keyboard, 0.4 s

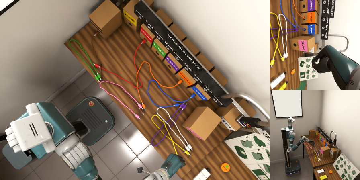R 232 1033 -275, 68 69 -25, 34 0 94, 0, tips 13 41 123, 18 51 126, 6 44 67, -10 40 60, -21 40 54. Base. Camera 1338, 1 100 9, 100 -1 0

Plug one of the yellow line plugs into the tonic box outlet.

> d13 f43 s7 e10 z16 thumb 0 -21 1 index -2 20 1 middle 0 0 7 ring 1 0 3 little 0 -2 4
